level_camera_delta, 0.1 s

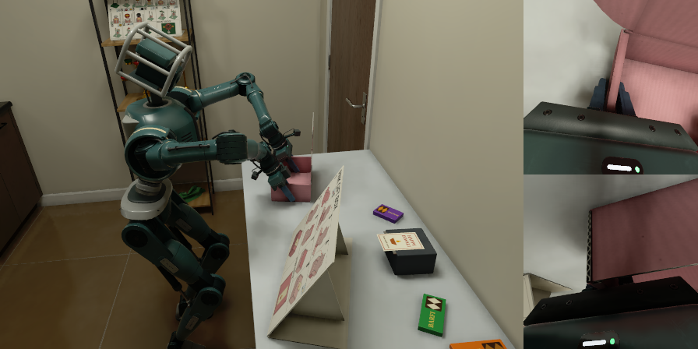R 72 802 1256, 51 86 -9, 15 2 99, 20. L 106 804 1474, 51 86 -1, -13 6 -99, 19. Base. Camera 826, -2 49 87, 100 5 0

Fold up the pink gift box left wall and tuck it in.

R498484501501502504509 L501519503501500499500 B500500500
